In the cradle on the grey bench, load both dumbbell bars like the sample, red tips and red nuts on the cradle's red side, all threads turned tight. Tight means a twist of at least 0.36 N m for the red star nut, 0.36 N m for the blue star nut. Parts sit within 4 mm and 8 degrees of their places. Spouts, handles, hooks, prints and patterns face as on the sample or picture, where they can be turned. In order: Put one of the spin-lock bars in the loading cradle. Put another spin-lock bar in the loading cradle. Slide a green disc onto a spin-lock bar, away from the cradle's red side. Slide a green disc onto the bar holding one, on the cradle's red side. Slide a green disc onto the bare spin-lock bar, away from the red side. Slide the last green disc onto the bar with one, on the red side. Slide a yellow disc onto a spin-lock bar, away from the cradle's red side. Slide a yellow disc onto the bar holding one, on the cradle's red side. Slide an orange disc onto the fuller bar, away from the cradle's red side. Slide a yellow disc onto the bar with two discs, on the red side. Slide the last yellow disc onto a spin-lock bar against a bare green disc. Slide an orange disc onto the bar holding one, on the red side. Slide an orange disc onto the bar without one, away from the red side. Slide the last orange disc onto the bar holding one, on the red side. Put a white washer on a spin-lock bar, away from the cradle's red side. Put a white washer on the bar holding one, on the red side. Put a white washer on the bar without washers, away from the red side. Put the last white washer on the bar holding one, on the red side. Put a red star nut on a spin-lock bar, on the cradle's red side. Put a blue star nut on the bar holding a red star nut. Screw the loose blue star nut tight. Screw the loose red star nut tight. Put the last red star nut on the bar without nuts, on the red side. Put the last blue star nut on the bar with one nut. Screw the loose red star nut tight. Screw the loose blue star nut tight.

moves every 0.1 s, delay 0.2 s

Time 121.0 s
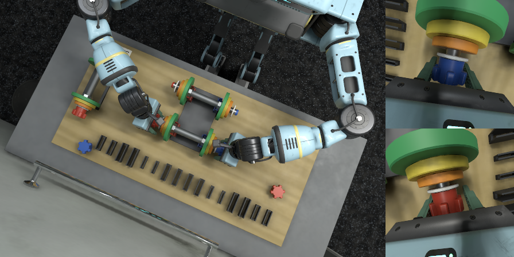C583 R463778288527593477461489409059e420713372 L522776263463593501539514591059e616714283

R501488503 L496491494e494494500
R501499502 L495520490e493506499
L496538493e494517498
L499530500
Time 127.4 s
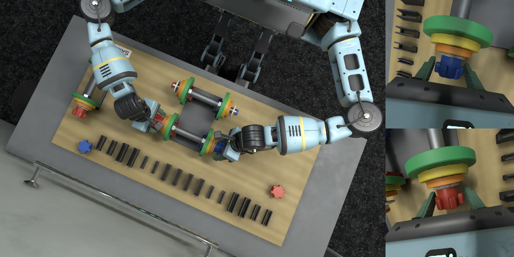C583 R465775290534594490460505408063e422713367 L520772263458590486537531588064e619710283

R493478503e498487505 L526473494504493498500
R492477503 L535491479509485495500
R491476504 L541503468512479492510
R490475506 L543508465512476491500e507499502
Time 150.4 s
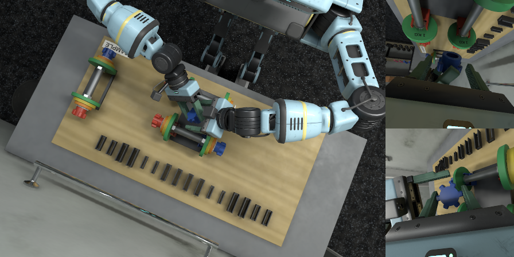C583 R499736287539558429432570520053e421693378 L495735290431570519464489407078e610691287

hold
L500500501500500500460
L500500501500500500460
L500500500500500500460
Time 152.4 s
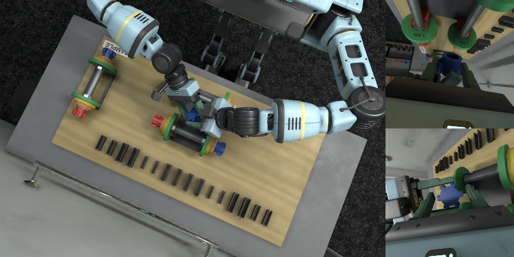C583 R499736287540558429432570520072e421693378 L495735290431570519464490407051e609691287

R495492509 L513510493491511499500
R492488515500499501500 L520512496483522498500e507507498
R489492520500495506500 L525514499478530498500
R487502522499489514500 L527515501477534498500
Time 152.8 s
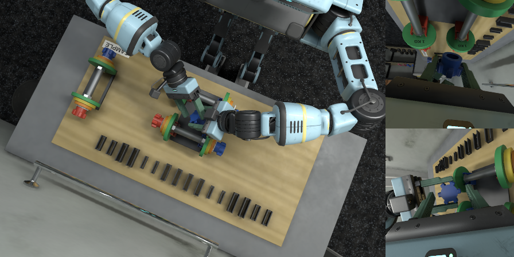C583 R497734290540558429432570520072e419691383 L499739288434572520452481414051e612695286

R488512522499484520486 L528516501477537498500
R488517520499481522500 L528516500479538498500e506510498
R488518519499478522500 L528516499481539498500e506507499
R488519520500477522500 L528515500482540499500e506507499
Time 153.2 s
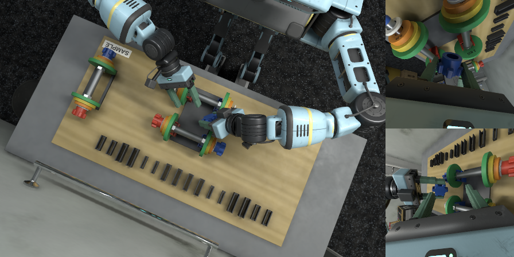C583 R492736300538566435415553504058e417690390 L511746288449582525417460461051e616700285

R488518520500477521500 L529515500484541499500
R489518519499476520500 L529515500486541500500
R489519519500475520500 L528515500488542500500
R488518520500475519500 L528514500490543500500
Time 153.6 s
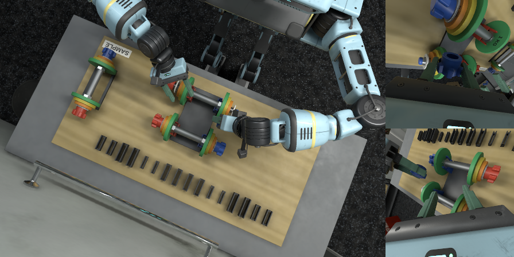C583 R487744309536577447407524472058e415692394 L524752288467590528413459527051e619704284

R488518520500474517500 L529514500492543500500e503506500
R488518520501473516500 L529514500494543501500e504505500
R488518519501473516500 L527514502496543501500e503506499
R488518519501473514500 L524515503498544501500e501508499
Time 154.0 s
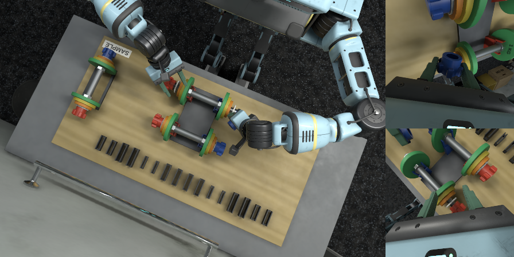C583 R481752318532586460422500437058e413696397 L537759288486594531449467579051e621708284

R490519517502476511500 L520517507500543501500e496511498
R492519512501481509500 L514517512502542501500e494509498
R494518506501488506500 L508516512502535501500
R497514502 L502513510502522501500
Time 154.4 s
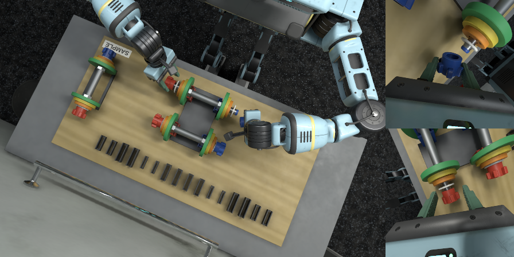C583 R477760325528592473453489413058e412698398 L547766291505595532509468594051e620712283

R499509500500499500500 L499508507501511501500
L499502503501504500500
L500500501500501500500
L500500500
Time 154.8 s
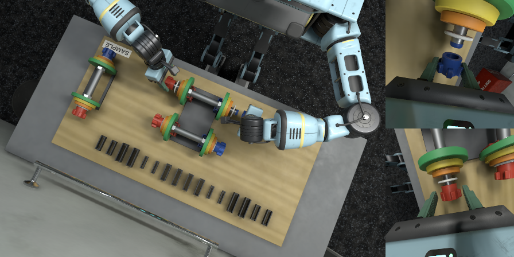C583 R475765326527593475460487409058e411700397 L548771295514594531537466586051e617715283

hold
L497499500
L492500502500501500500
L489500504
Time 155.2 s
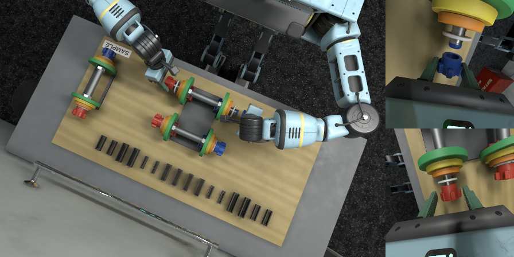C583 R475765326527593475460487409058e411700397 L548771295514594531538466586051e617715283

L490500504
L492500504
L494500503
L495500502498500502500
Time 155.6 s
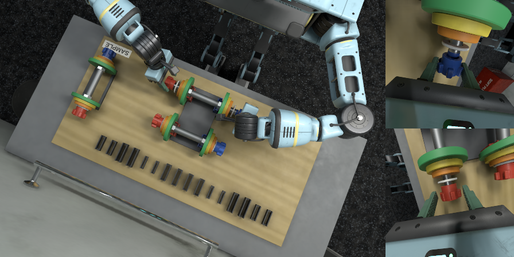C583 R475765326527593475460487409058e411700397 L544771296514594531538466586051e612715282

L497501501495500503500
L497501500488500506500
L496501499479500510500e514488502
L496501498474500512500e514486503
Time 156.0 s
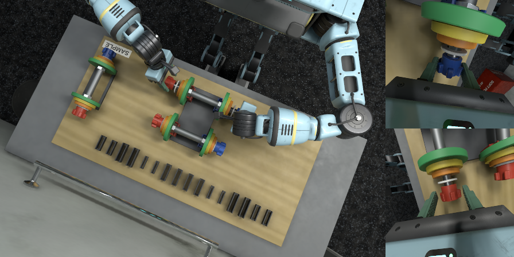C583 R476765326527593475460487409058e411700397 L542771296511596525539472588051e614714282

L496501498474500512500e511488502
L496500499481501509500
L497500500492501504500
hold
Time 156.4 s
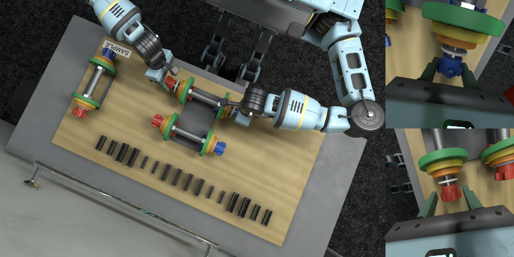C583 R476765326527593475460487409058e411700397 L542771295495599488540513591051e619709284

hold
L497500501500501501510
L497500501500501501507
hold
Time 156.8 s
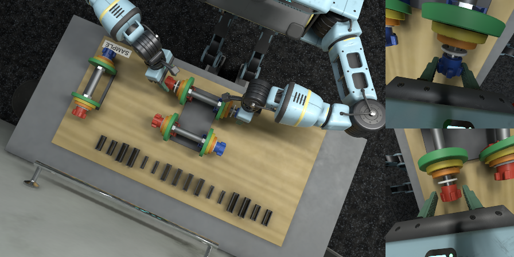C583 R476765326527593475460487409058e411700398 L541771295494599484540517590052e619709284

hold
R501501499 L501500500501500500500
R500509499 L500499501509500503500
R500515499 L499497503517501506500
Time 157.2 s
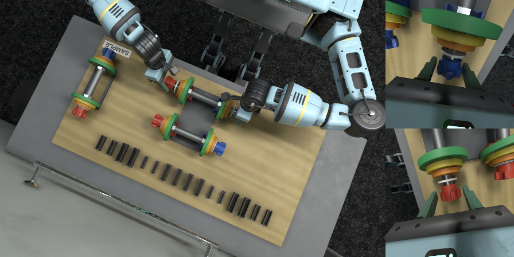C583 R475765326527593475460487409058e411700397 L541771295493599484540517590058e619709284

R502511501 L499496503521501507500
R502508504 L498495502522500507500
R500524501 L498495501522499507500
R499540497e500513488 L498495500520498506500
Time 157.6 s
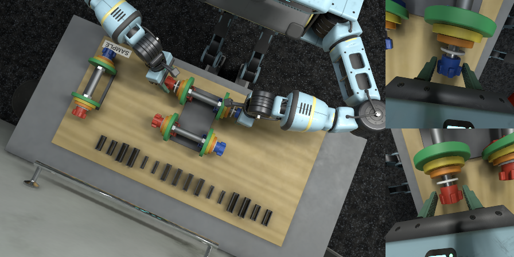C583 R476769326527593475460487409058e411702397 L540770296484598510540497591058e627715285

R497530493 L498498498512498504500
R496506491 L498504497
R499478496 L499523501500500500500
R502460501 L501538505
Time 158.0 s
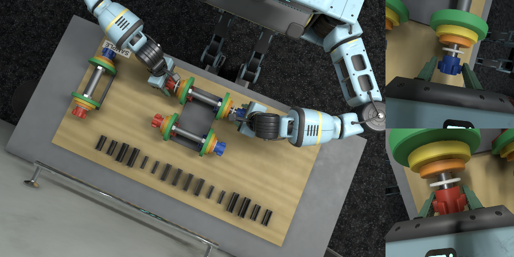C583 R475781324527593475460488409058e411706392 L540769296476592532539479589059e629719285

R503471505 L503529508e503509501
R504494507 L503507509
R502521503e500505496 L500478503
R500538497e500511489 L497461496
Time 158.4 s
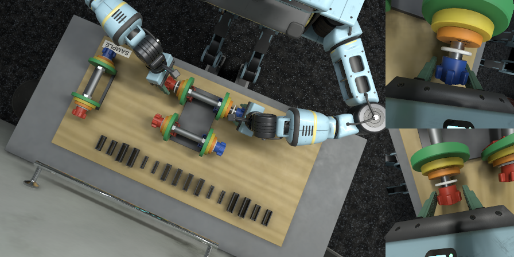C583 R476770326527593475460487409058e411703396 L540779299476592532539479589058e630723285

R498529494 L495472492
R496505491 L495495491
R499478495 L498522497
R502461501 L502539504
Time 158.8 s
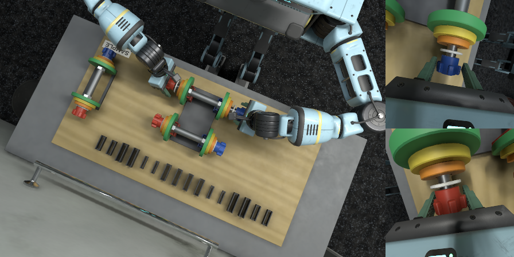C583 R476781324527593475460487409058e412706392 L539768297477592532539479589058e628719285

R503470505 L504530508
R504493507 L504507508
R502522503e499505497 L500478503e500486500
R500539498e501511488 L496461496e497479499
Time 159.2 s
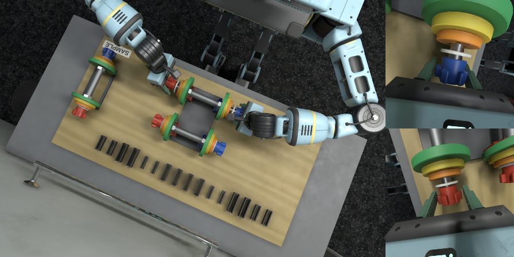C583 R477770325527593475460487409058e412702395 L540779299477592532539479589058e630724285

R498528494 L495472491
R496506492 L496495492
R498478495 L498522498
R502461501 L501539505
